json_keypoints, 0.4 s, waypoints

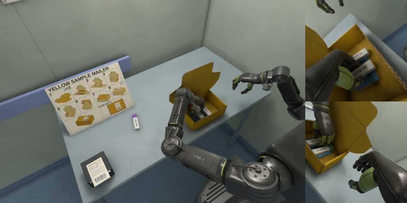R 441 -202 932, 17 7 -98, 92 34 19, 35, tips 15 22 124, 21 71 126, 4 72 126, -12 72 122, -27 74 109. L 508 26 816, 0 -1 -100, 2 100 -1, 24, tips 15 -26 125, 21 -65 126, 4 -65 125, -12 -64 122, -27 -61 109. Base. Camera 38 557 1687, 59 -30 -75, -50 -86 -5
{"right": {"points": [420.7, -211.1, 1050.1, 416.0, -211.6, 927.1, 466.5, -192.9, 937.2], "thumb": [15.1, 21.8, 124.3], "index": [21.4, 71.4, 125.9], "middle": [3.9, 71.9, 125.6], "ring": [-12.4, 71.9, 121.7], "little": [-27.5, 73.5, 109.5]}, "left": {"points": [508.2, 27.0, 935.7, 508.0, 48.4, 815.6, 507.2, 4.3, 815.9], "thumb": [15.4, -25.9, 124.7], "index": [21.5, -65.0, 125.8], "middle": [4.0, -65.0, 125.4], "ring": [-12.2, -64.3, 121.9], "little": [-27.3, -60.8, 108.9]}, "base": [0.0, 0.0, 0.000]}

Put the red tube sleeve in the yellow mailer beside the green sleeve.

{"right": {"points": [420.8, -211.1, 1050.0, 416.1, -211.6, 927.0, 466.5, -193.0, 937.1], "thumb": [15.0, 22.0, 124.3], "index": [21.5, 72.1, 125.9], "middle": [3.9, 71.4, 125.6], "little": [-28.1, 73.5, 109.5]}, "left": {"points": [508.1, 27.0, 936.1, 508.1, 54.8, 816.0, 507.0, -2.1, 816.3], "thumb": [15.5, -20.8, 124.6], "index": [21.5, -71.7, 125.9], "middle": [4.0, -71.4, 125.3], "ring": [-12.2, -72.6, 121.9], "little": [-27.3, -73.0, 108.9]}}
